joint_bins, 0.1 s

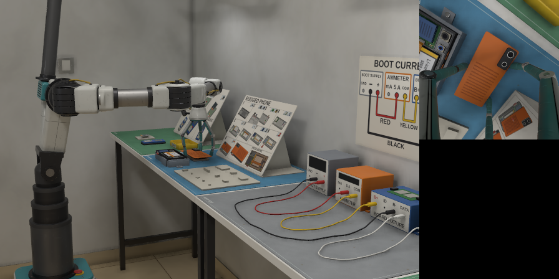R joints 98 19 -89 68 -90 91 -131, 646 -8 22, 0 0 -100, 100 1 0, 111, tips 0 -62 200, 53 31 200, -54 31 200. Torso joints 244. Base. Camera -232 -2102 518, 40 90 -19, 91 -41 0

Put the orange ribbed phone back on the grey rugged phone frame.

128 128 128 128 128 128 128 140 128 132 128 123 125 128 132 125 128 128 128 128 128
